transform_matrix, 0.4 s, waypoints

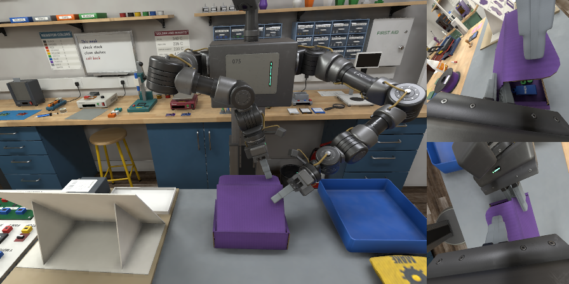R 491 37 187, 21 33 -92, 98 -7 20, 0. L 564 53 146, 36 -81 -46, -74 5 -67, 7. Base. Camera 1164 -74 673, -88 -9 -47, -7 100 -5
right matrix: 0.004 0.978 0.209 0.491 0.940 -0.074 0.332 0.037 0.340 0.196 -0.920 0.187; gripper: 0.000
left matrix: -0.572 -0.736 0.362 0.564 -0.582 0.053 -0.811 0.053 0.578 -0.674 -0.459 0.146; gripper: 0.007
base: 0.000 0.000 0.000

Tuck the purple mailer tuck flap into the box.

right matrix: 0.004 0.977 0.214 0.501 0.940 -0.077 0.332 0.038 0.340 0.200 -0.919 0.157
left matrix: -0.616 -0.687 0.386 0.558 -0.570 0.050 -0.820 0.052 0.544 -0.725 -0.422 0.142; gripper: 0.000
